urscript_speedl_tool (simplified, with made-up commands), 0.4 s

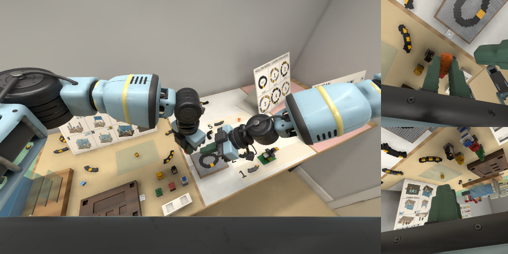R 51 426 266, -73 67 9, -12 0 -99, 0. L -7 431 276, 0 100 0, 71 0 -71, 15. Base. Head 0 48. Camera 593, 0 74 67, 100 0 0

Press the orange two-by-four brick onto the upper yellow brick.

right: speedl(in_tool([0.000, 0.000, 0.000, 0.00, 0.00, 0.00]), a=5)
right: rq_move(254)
left: speedl(in_tool([0.002, -0.001, 0.001, 0.01, -0.01, 0.02]), a=5)
left: rq_move(254)
set_base([0.010, -0.118, -0.146])
set_head([0.00, 0.00])
